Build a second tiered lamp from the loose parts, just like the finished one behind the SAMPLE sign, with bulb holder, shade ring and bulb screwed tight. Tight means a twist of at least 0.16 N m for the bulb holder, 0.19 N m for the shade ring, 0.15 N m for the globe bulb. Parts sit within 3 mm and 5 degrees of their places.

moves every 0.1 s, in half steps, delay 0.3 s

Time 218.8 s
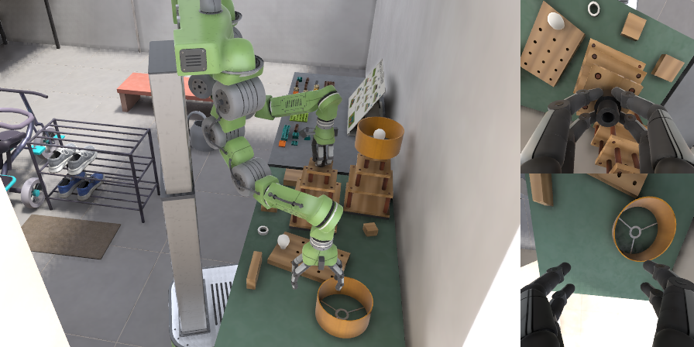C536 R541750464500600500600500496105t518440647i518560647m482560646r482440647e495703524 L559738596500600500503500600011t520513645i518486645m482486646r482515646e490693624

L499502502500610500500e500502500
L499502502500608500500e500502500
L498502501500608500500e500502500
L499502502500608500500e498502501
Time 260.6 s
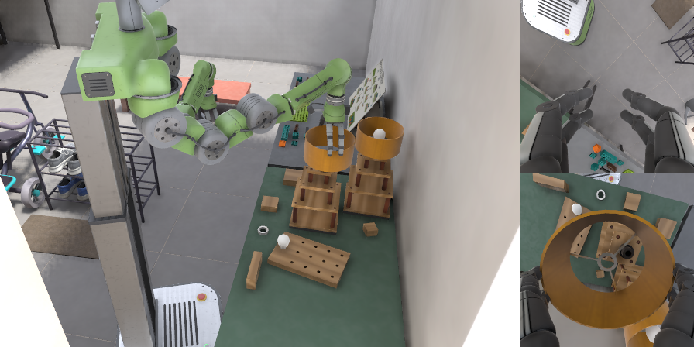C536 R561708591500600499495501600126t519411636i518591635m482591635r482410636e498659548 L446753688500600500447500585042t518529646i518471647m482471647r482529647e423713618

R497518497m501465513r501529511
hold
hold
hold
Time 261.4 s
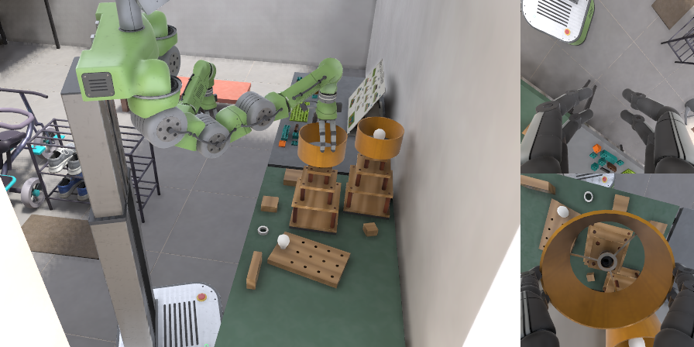C536 R559713597500600500495500600126t519410636i518591635m482591635r482410636e497662551 L446753688500600500447500585042t518529646i518471647m482471647r482529647e423713618

R502512491
R500514494
R497516497
R497524497
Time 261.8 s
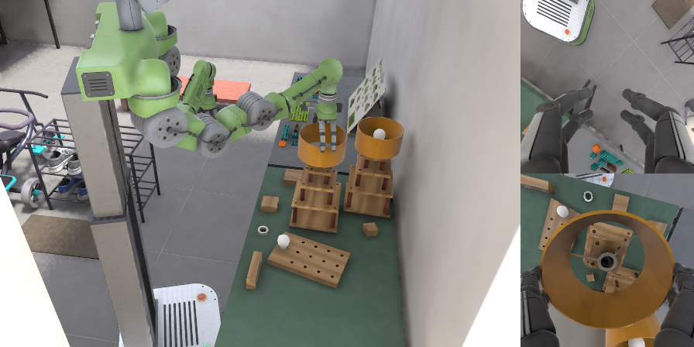C536 R560714596500600500495500600126t519410636i518591635m482591635r482410636e498663551 L446753688500600500447500585042t518529646i518471647m482471647r482529647e423713618

R497530497
R496534495m500468513r500533513
R498536494
hold
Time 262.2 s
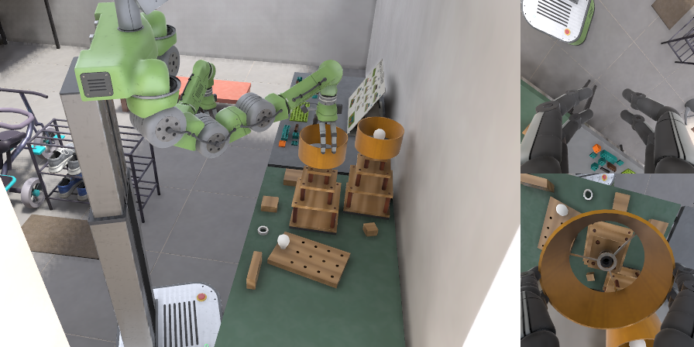C536 R560715596501600500495500600126t519409635i518590636m482590636r482409635e498663551 L446753688500600500447500585042t518529646i518471647m482471647r482529647e423713618

hold
hold
R496524495
R496514495
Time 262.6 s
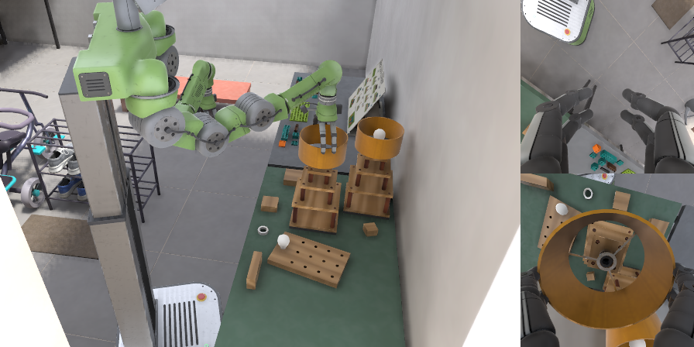C536 R560715596502600500495500600126t519409635i518590635m482591636r482409635e498663551 L446753688500600500447500585042t518529646i518471647m482471647r482529647e423713618

R498506494
R498498494
R496494495
R495492495
hold
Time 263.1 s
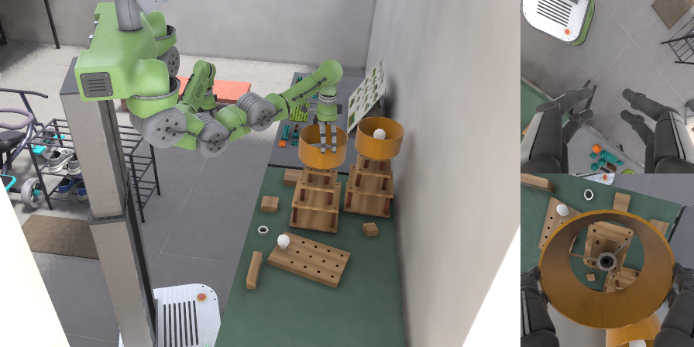C536 R560714596500600500495500600126t519410635i518590635m482591636r482410635e498663551 L446753688500600500447500585042t518529646i518471647m482471647r482529647e423713618

hold
hold
hold
R499498498
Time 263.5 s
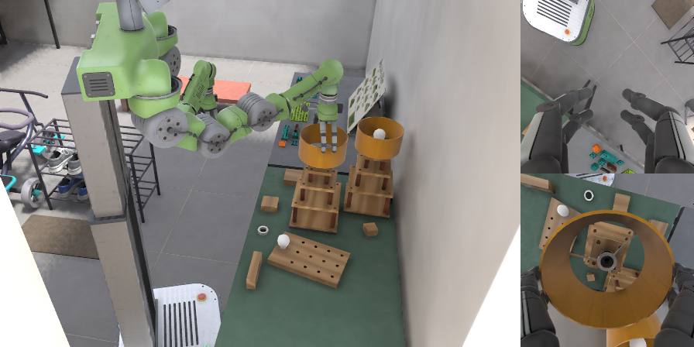C536 R560714596500600500495500600126t519410635i518590636m482591636r482410635e498663551 L446753688500600500447500585042t518529646i518471647m482471647r482529647e423713618

hold
hold
hold
R497500497
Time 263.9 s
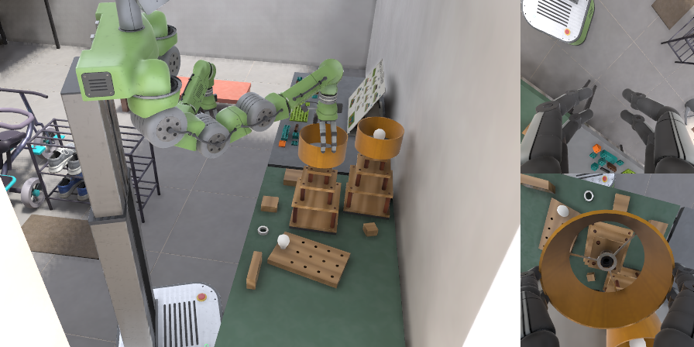C536 R560714596500600500495500600126t519410635i518590636m482591636r482410635e498663551 L446753688500600500447500585042t518529646i518471647m482471647r482529647e423713618

R499502496
R499504496
R499506496
R497506497
hold
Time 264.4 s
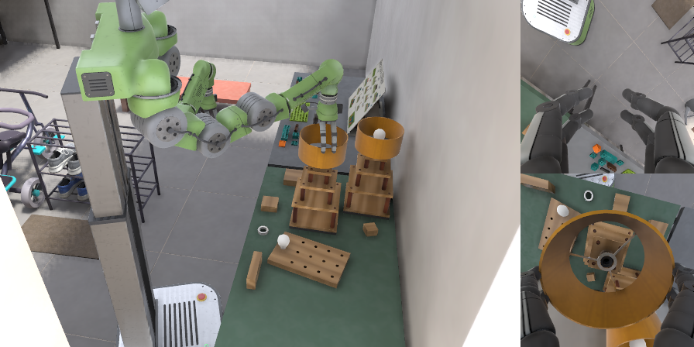C536 R560714596500600500495500600126t519410635i518590636m482591636r482410635e498663551 L446753688500600500447500585042t518529646i518471647m482471647r482529647e423713618

hold
hold
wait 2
R496498495
Ri500468513m500467513r500532513
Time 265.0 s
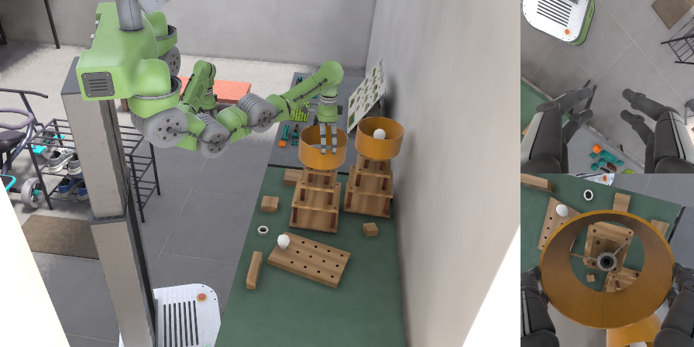C536 R560715596500600500495500600126t519410635i518590636m482591636r482410635e498664551 L446753688500600500447500585042t518529646i518471647m482471647r482529647e423713618

R496498495
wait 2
R497508497
R497516497
R497518497
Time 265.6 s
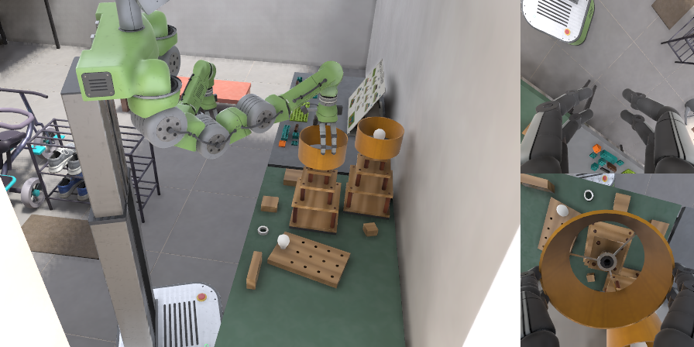C536 R560715596500600500495500600126t519410635i518591636m482591636r482410636e498664551 L446753688500600500447500585042t518529646i518471647m482471647r482529647e423713618

R497514497
R497508497
hold
hold
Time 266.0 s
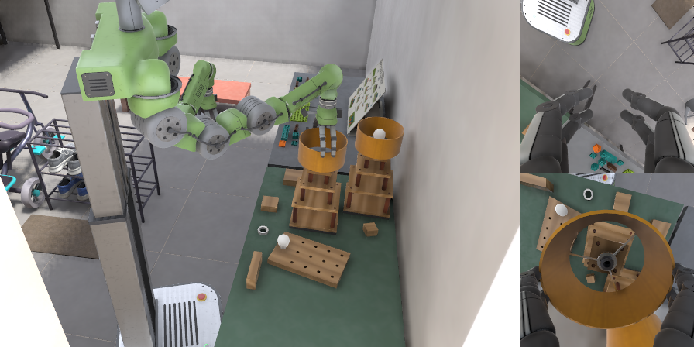C536 R560719596500600500495500600126t519410635i518591636m482591636r482410636e497666551 L446753688500600500447500585042t518529646i518471647m482471647r482529647e423713618

Rt500516508i500476511m500475511r500523510 L509504493t500501500i500499500m500499500r500501500
R497496497t500505503i500492504m500492504r500508504 L525512487
Rt500499500i500501500m500501500r500499500 L550522478
Rt500499499i500501499m500501499r500499500 L572534469
Rt500499498i500502499m500502499r500499499 L596546458
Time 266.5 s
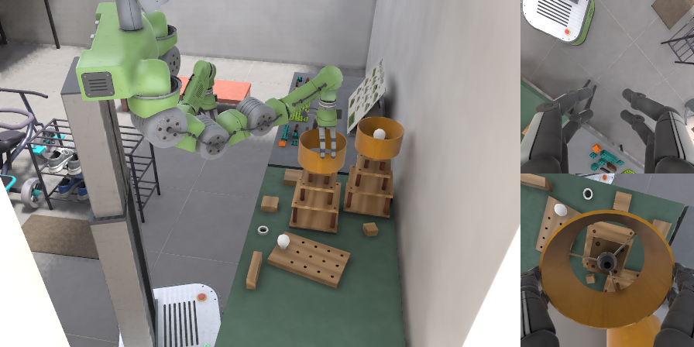C536 R560719596500600500495500600126t519410635i518591635m482591635r482409635e497667551 L447754688500600500447500585043t518529646i518470647m482471647r482529647e424714617

R499496496t500498498i500502499m500502499r500498499 L608554449
R497486497t500494495i500507496m500507496r500493496 L610556432499498498500
R497472497t500493495i500508495m500509495r500491495e502472499 L603554417
R496462493t500494496m500506496e502470499 L591550404e507518490
